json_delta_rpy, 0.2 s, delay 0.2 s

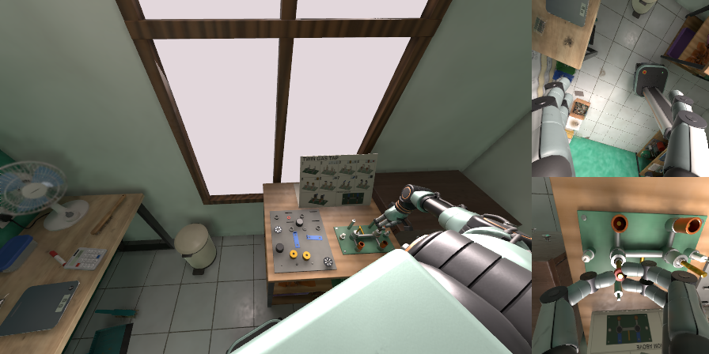R 253 -702 105, 1 7 -100, 31 95 7, 7, tips 0 -15 129, 12 10 131, -12 9 131. L 388 452 521, 1 -1 -100, 0 -100 1, 126, tips 0 75 145, 12 -74 147, -12 -74 147. Base. Head -26 46. Camera 125 -36 862, 63 -30 -72, -43 -90 0

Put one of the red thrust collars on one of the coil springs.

{"right": {"position": {"x": 0.2, "y": 0.8, "z": -13.5}, "grip": 0.00}}
